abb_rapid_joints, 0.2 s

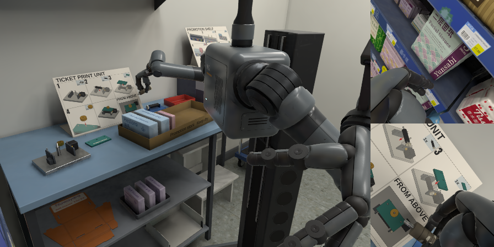R joints -42 53 39 124 30 -73 43, 327 -649 165, -5 -22 -98, 70 -71 12, 16, tips 17 29 123, 25 62 125, 6 62 124, -14 43 56. L joints -40 23 92 129 -94 85 -102, 227 536 349, 87 -28 -40, -11 -91 41, 96, tips 17 13 122, 29 -106 123, 6 -107 125, -18 -107 121. Torso joints 658. Camera 367 745 542, -18 -90 -39, -98 19 0
T_ROB_R: MoveAbsJ [-42.2,52.9,38.9,124.2,29.9,-72.5,42.5], vmax, fine, tool0;
T_ROB_R: g_MoveTo 16.1;
T_ROB_R: Set_thumb [16.9,29.5,122.8];
T_ROB_R: Set_index [24.9,62.1,124.6];
T_ROB_R: Set_middle [5.6,62.1,124.3];
T_ROB_R: Set_ring [-13.5,42.7,56.4];
T_ROB_L: MoveAbsJ [-40.4,23.0,91.9,129.1,-93.9,85.5,-101.5], vmax, fine, tool0;
T_ROB_L: g_MoveTo 96.0;
T_ROB_L: Set_thumb [16.8,12.6,122.0];
T_ROB_L: Set_index [29.1,-106.0,123.5];
T_ROB_L: Set_middle [5.6,-106.9,124.6];
T_ROB_L: Set_ring [-18.0,-107.0,121.0];
Set_torso [658.0];

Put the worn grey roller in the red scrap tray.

T_ROB_R: MoveAbsJ [-46.0,47.5,43.3,120.8,28.1,-66.1,37.5], vmax, fine, tool0;
T_ROB_R: g_MoveTo 1.6;
T_ROB_R: Set_thumb [18.9,46.5,117.3];
T_ROB_R: Set_index [23.9,51.6,120.9];
T_ROB_R: Set_middle [5.6,53.6,120.7];
T_ROB_R: Set_ring [-13.4,42.7,56.3];
